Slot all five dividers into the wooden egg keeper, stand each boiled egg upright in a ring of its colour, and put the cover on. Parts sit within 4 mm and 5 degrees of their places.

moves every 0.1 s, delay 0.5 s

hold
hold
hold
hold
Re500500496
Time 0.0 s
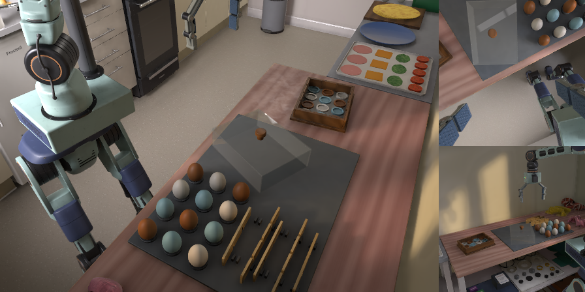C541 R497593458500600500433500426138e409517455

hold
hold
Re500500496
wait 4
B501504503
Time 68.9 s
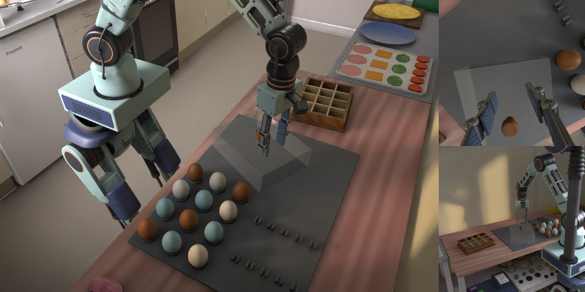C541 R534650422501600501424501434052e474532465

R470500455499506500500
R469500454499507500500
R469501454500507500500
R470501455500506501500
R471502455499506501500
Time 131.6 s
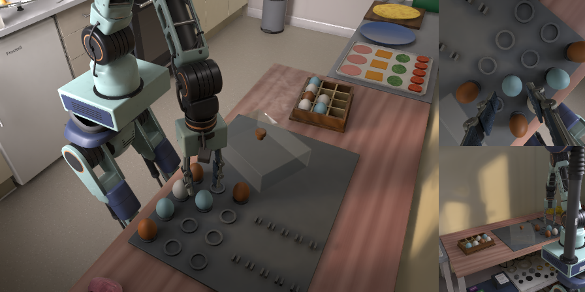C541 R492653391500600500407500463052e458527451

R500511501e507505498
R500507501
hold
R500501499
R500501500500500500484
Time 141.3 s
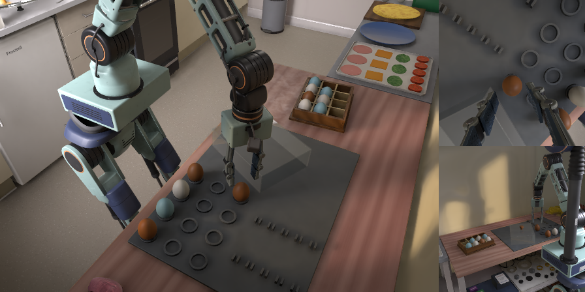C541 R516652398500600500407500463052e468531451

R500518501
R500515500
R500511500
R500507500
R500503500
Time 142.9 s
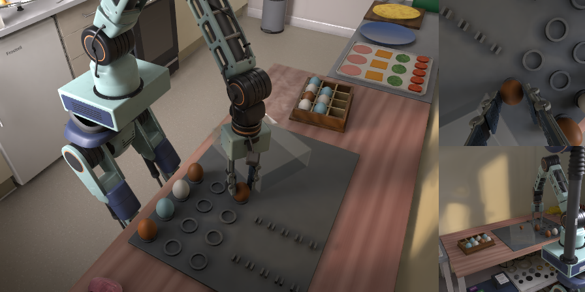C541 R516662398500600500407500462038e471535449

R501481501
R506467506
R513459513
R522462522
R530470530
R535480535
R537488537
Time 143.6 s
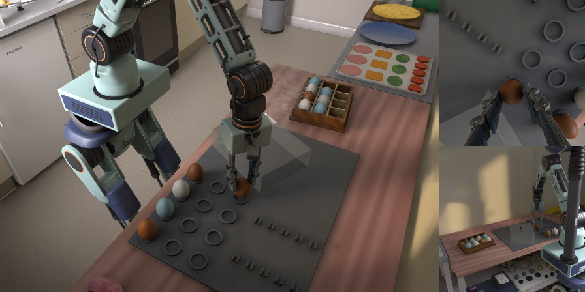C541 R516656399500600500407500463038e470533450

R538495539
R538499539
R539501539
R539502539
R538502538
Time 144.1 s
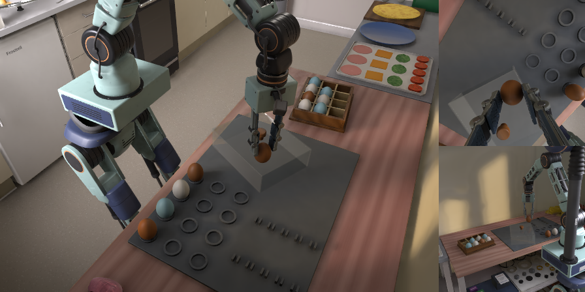C541 R531639414500600500407500462038e467528460

R538502538501500499500
R538503538
R538503539
R538503538
R538503538
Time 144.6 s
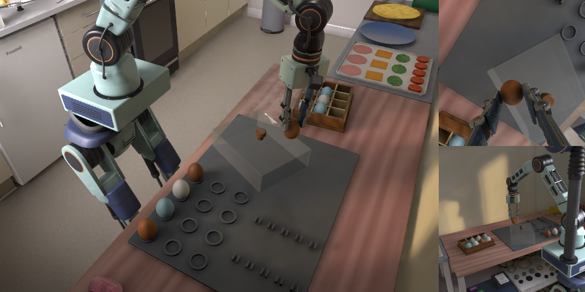C541 R552639436499600500407499462038e477533467

R538504539
R538505539
R538506537
R535507534
R526507526
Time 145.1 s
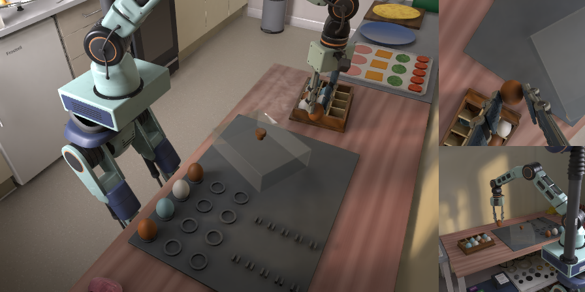C541 R572641457499600500407499462038e489543473

R516507516
R508504506
hold
hold
R500499500500500499500
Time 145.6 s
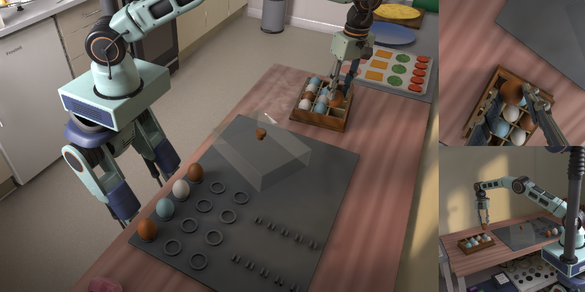C541 R592644478499600501407499462038e504563480

hold
hold
R500510500
R500521500499500499500
R500527501
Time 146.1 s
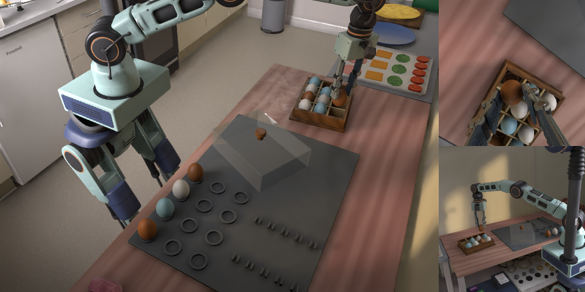C541 R595646480500600501407500462038e507569482

R500524500
R500521499
R501516500
R500511500
R500507500
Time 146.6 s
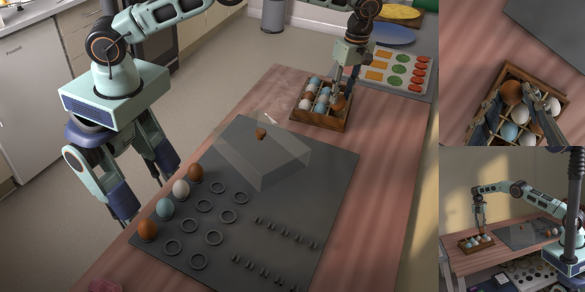C541 R595652481501600500407501462038e507569482

hold
hold
hold
hold
R500501500500500500508
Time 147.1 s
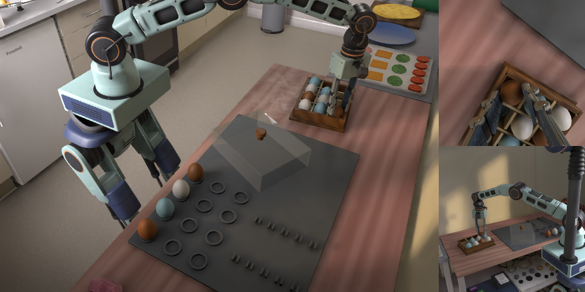C541 R595661480501600500407501462038e508572483

hold
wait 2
R500495500
R500488500
R494478496
R485469489
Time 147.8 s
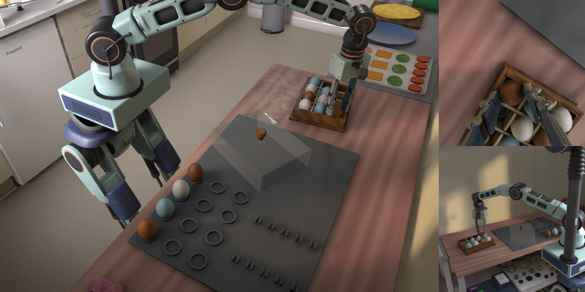C541 R595661480501600500407501462047e508572483

R475467481500500500506
R465475474
R460484471500500501500
R458489469
R459492470
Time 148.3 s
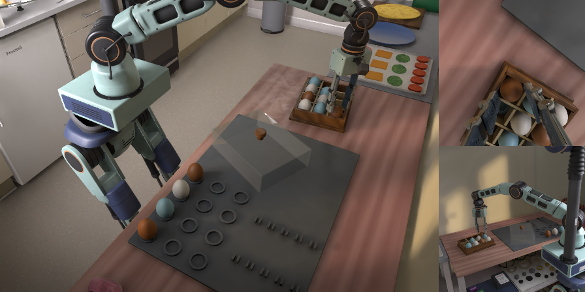C541 R594657480501600500407501462047e507569483

R458495469
R457497468
R457499469
R457499469
R458500469
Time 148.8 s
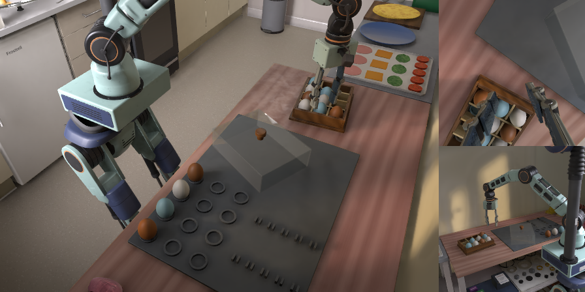C541 R576644466502600500407501462053e492546478

R458501468
R458502469
R458502469
R458502469500500501500
R458502469
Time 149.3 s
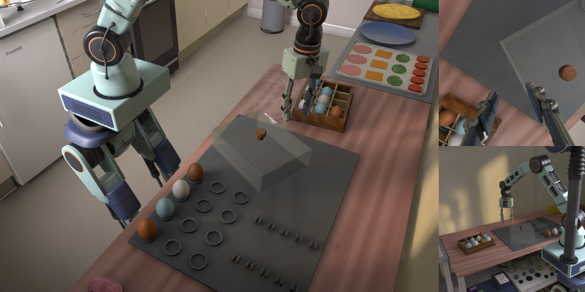C541 R553642449502600500407501462053e477532472

R458502470
R457502469500500501500
R458502469
R458502469
R458502469500500501500
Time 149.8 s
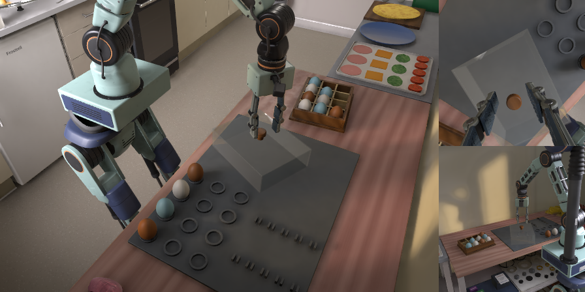C541 R529643431502600500407501462053e464525467

R458504469
R458504469
R458505470
R458505469
R459508469
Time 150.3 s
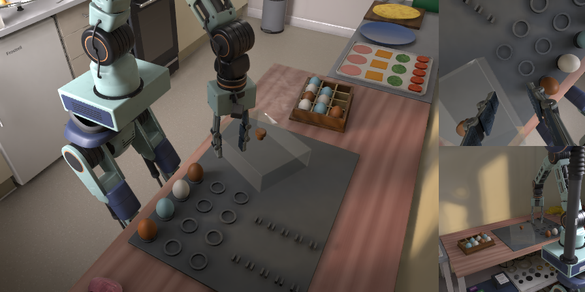C541 R506645413501600500407501462053e454522462

R461510471
R468511476e503506485
R480511485
R490509493
R496504497
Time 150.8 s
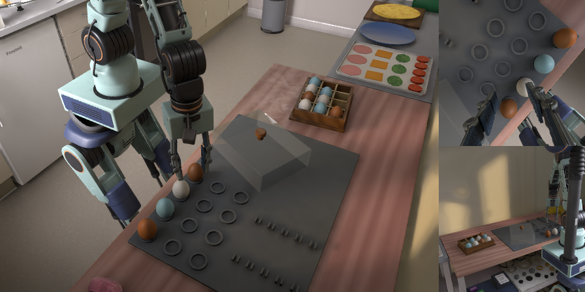C541 R483647396501600500407501462053e449522456

hold
hold
hold
hold
R500508499
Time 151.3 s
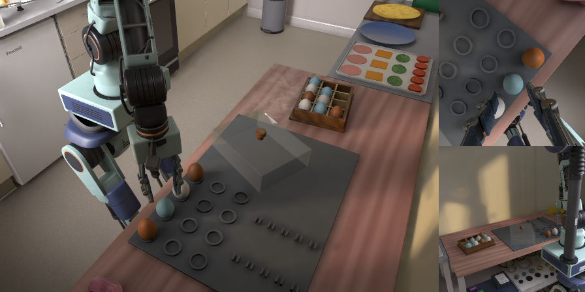C541 R469652385501600500407501462053e450524449

R500516498
R501518499
R501515500
R500511500
R499507500
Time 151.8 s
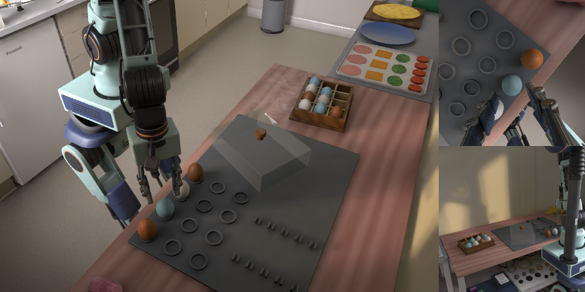C541 R469653385500600500407500462053e450524449

R500503500
R500501500
hold
R500500500500500500484
hold
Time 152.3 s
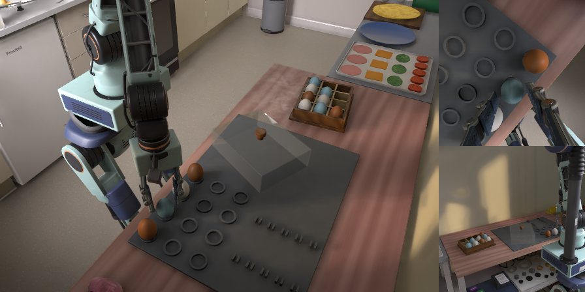C541 R469661385500600500407500462053e453527444

hold
hold
hold
hold
R500492500
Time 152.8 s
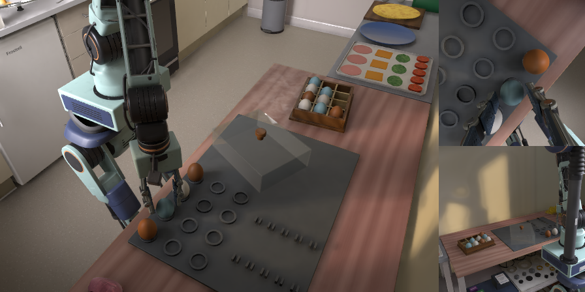C541 R469662385500600500407500462043e453528443

R502483502
R511473507
R521468512
R532470518
R538477522
R542483524
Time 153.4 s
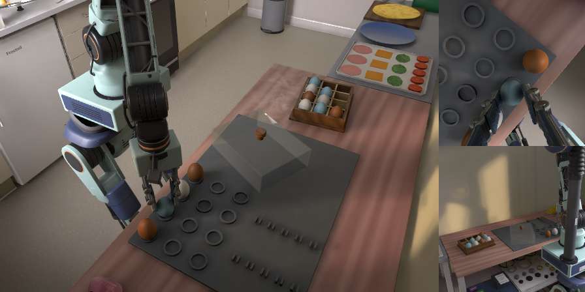C541 R469659385500600500407500462038e453527444

R544487525
R545490526
R544493526
R545494526
R544495525
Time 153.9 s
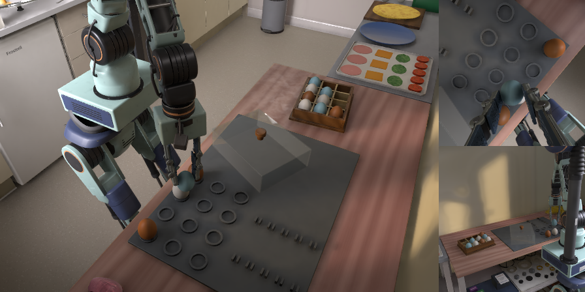C541 R484645394500600500407500462038e450522455

R544496526
R545497527
R545498526500500499500
R545498526
R544498525
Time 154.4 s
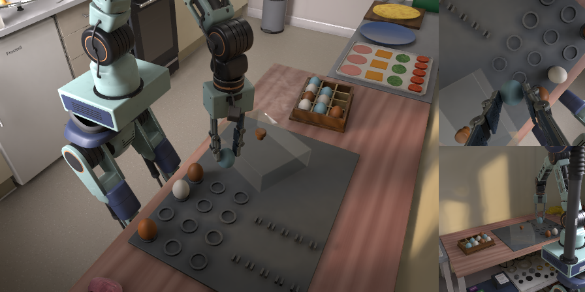C541 R508640408500600500407500462038e455523461

R545498526
R545499526
R545499526
R545500526
R545500526
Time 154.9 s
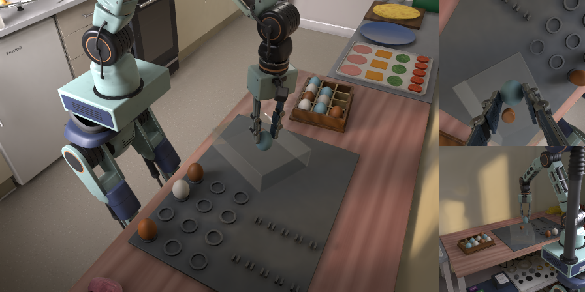C541 R535638424500600500407500462038e468528465

R544502525
R540503523
R530505517
R518506510
R507504504
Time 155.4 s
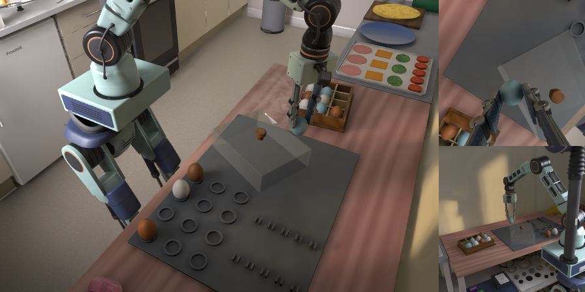C541 R557638438500600500407500462038e480535468

hold
R500499500500500499500
hold
hold
B500502500
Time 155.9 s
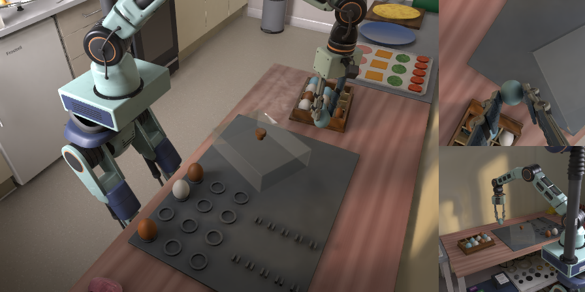C541 R573640447500600500407500462038e492546470

B500507500
B500513500
B500518500
B500523500
B501527501
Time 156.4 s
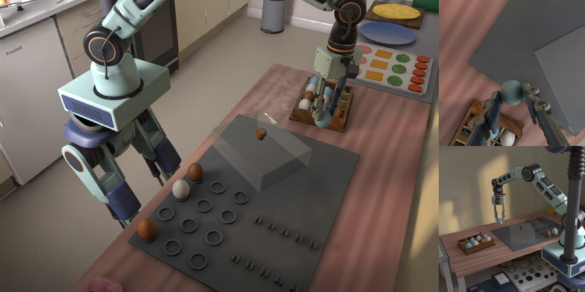C541 R574640447501600500407501462038e492546471

B501530501
B501533501
B500534500
B500535500
B500536500
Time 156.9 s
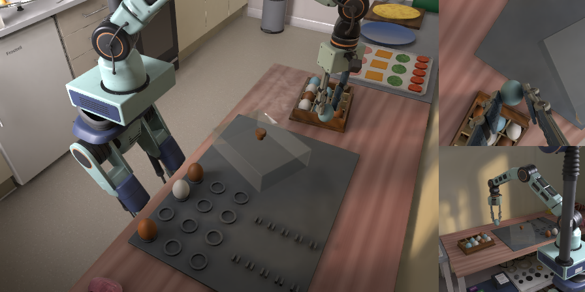C541 R579640457501600500407501462038e497546480

B501536501
B501534501
R499500499 B501532501
B500529500
B500526500
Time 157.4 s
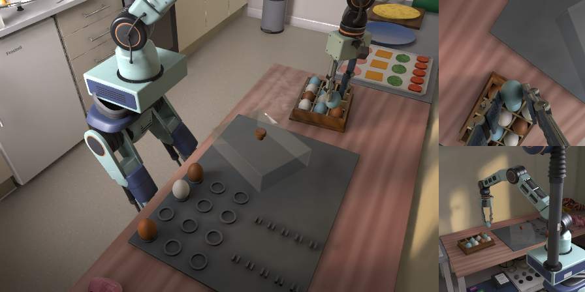C541 R588640474501600500407501462038e506546497

B500522500
B500517501
B500512500
B501507500
hold
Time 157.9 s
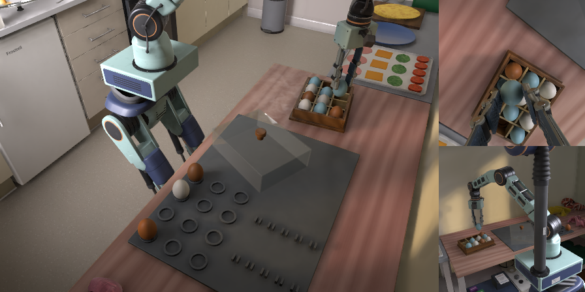C541 R596641488501600500407501462038e514546509

hold
hold
hold
R500505499
R499509498
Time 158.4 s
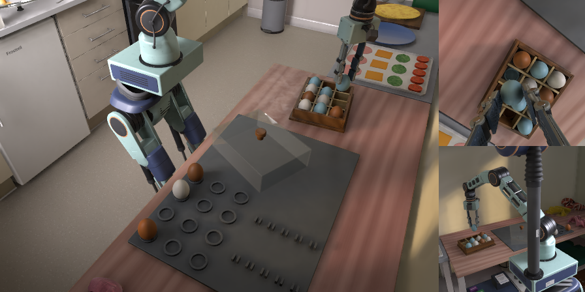C541 R600640494501600500408501462038e518546517

R499512497
R499511497
hold
R500502500
hold
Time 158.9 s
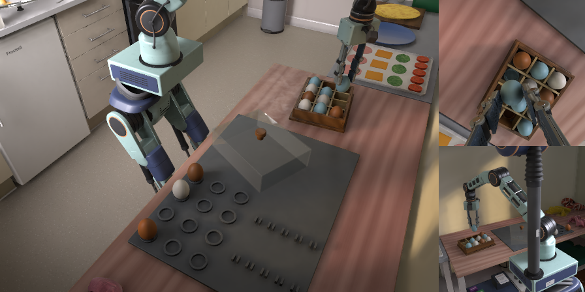C541 R600642493501600500408501462038e518546516

R500500500499501500500
hold
hold
R502510499501499499500
R503520498
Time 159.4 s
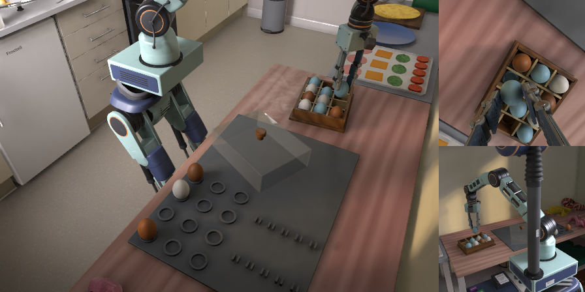C541 R600646493501600500408501462038e519547516

R502526498501500500500
R501524499
R500520500
R500516500
R500511500
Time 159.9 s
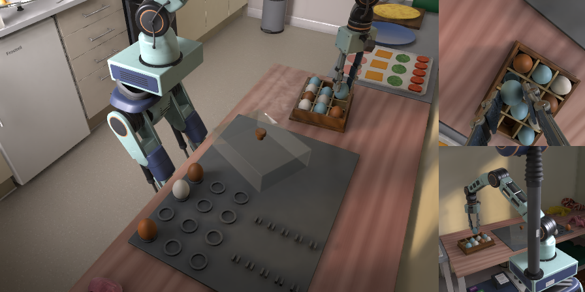C541 R600649492501600500408501462038e519547516

R500506500
R500502500
R500501500
hold
hold
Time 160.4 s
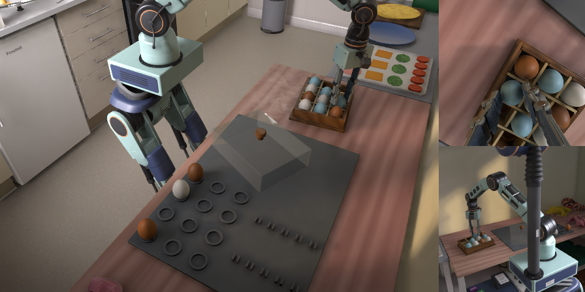C541 R601660492501600500407501462038e523552515

R500500500500500500508
hold
hold
hold
R500499500
R500492500
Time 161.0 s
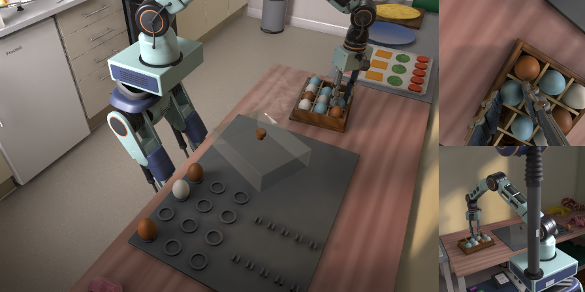C541 R601661492501600500407502462039e523553515

R498483498
R489472491
R479467482500500500506
R470470474
R464480470
R460487466
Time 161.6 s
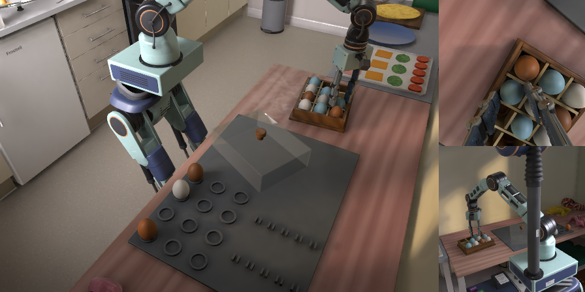C541 R601660492501600500407501462046e523552515

R460491466
R460494466
R459496465
R459498465
R459499466
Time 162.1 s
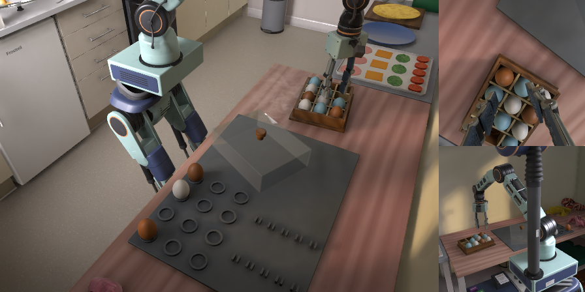C541 R586645479502600500407502462052e509538510

R459500465500500501500
R459501465
R460502465
R459502465500500501500
R460502465
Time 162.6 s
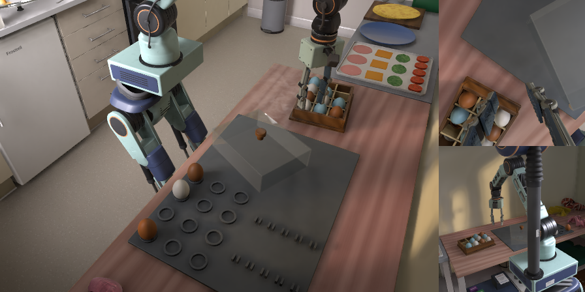C541 R564642460502600500407502462052e497531504

R459502465
R459502465
R460502466
R459502465
R459502465
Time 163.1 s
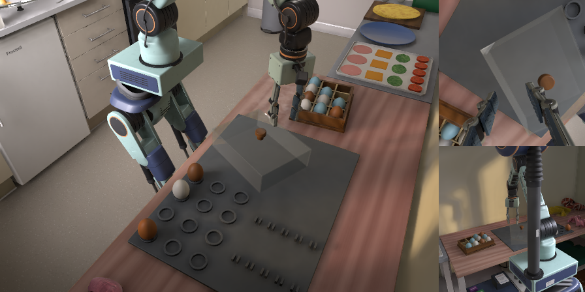C541 R544643442502600501408502462052e491529498

R459502465
R459502465
R460502465500500501500
R460503466
R459503465
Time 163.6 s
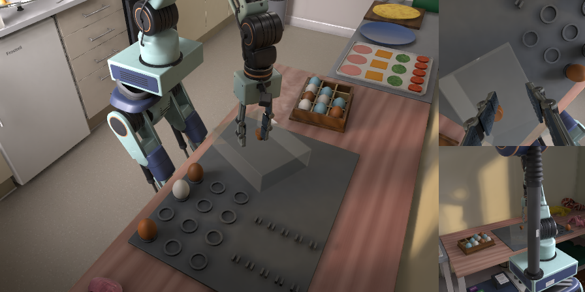C541 R519644421502600501408502462052e483530487

R459503465
R459504465
R460504465
R460505466
R460506466
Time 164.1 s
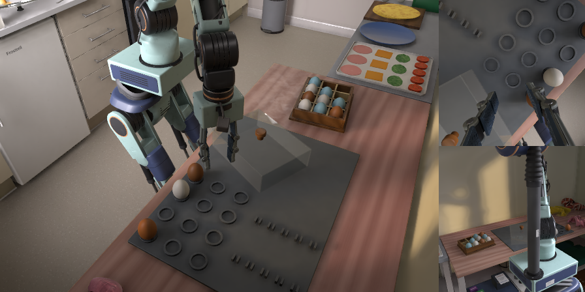C541 R499645403501600501408501462052e479534478

R461509466
R464511469
R475512479
R486511488
R495506495499500501500
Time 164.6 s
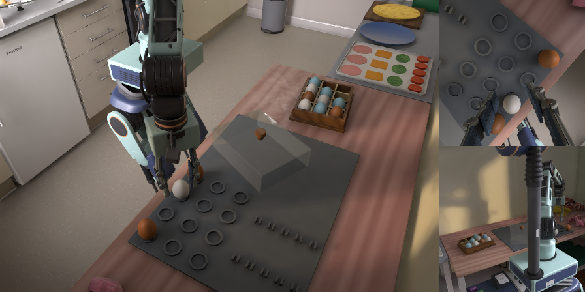C541 R477647384501600501408501462052e472542463

hold
hold
hold
hold
hold
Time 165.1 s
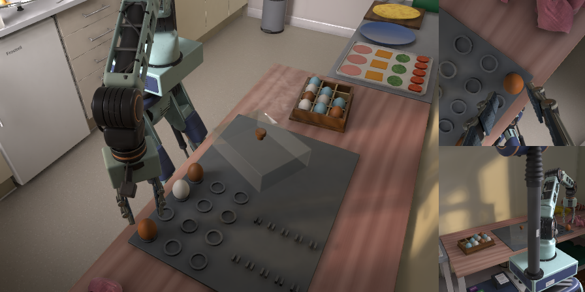C541 R461653370501600501408501462052e464554452

R501507500
R501514500
R501517500
R500514499
R500511500
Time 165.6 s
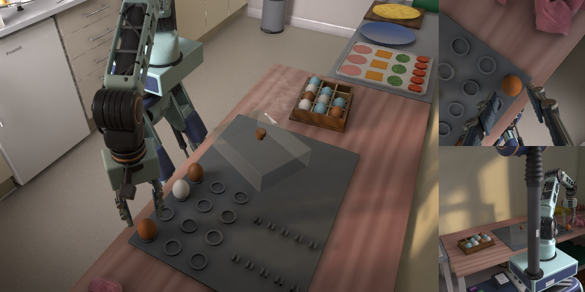C541 R460653369500600501408500462052e464554452

R500508500
hold
hold
R500500500499500500484
R500500500
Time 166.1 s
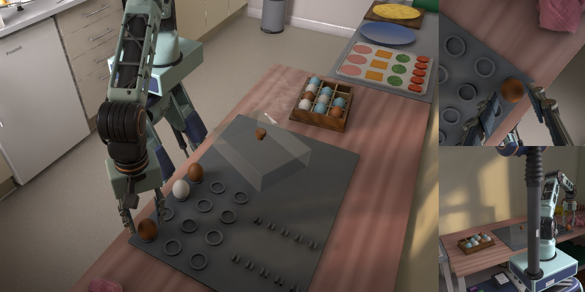C541 R461660369500600501408500462052e465556450

hold
hold
hold
hold
R500492500
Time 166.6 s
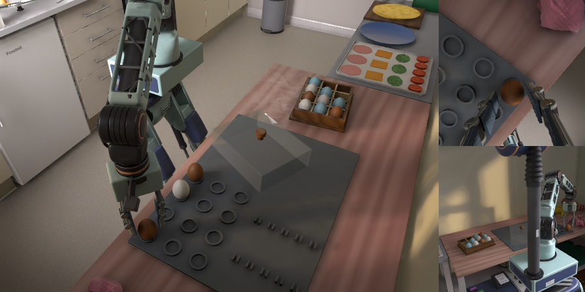C541 R461662369500600500408500462047e465557450

R501482502
R507470508
R515462517
R524464525
R530472531
R533479535
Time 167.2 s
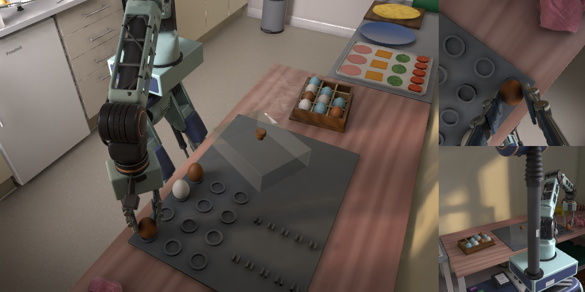C541 R461659369500600500408500462038e465556450

R535483537
R535487538
R535491538
R537493539
R537494539
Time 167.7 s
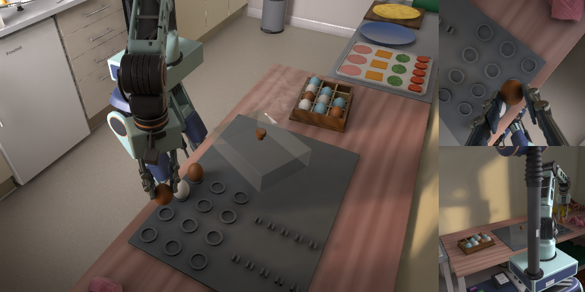C541 R472642382500600499408500462038e469542463

R536495539
R536497539
R536498539
R537498539501500499500
R537498540
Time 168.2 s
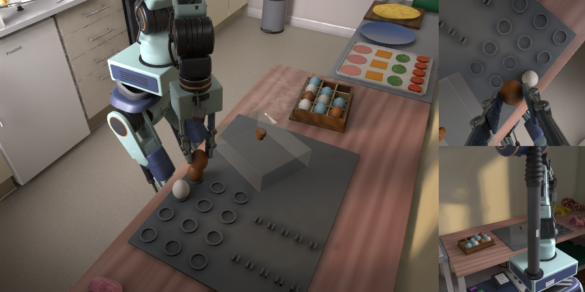C541 R494636405500600499408500462038e475529483

R537498539
R537498538
R537498538
R536498539
R536498539
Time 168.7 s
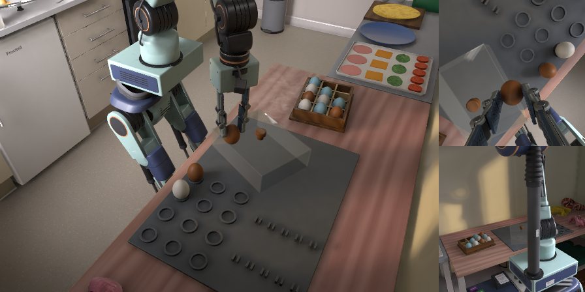C541 R512635425500600500407500462038e476524494

R536498539
R537498539
R537498539
R537499539
R537499539
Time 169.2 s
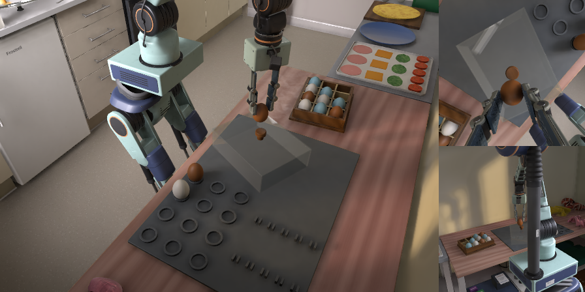C541 R532634447500600500407500462038e478522503

R536498539
R537498539500500499500
R537499539
R536501539e521509512
R536502538
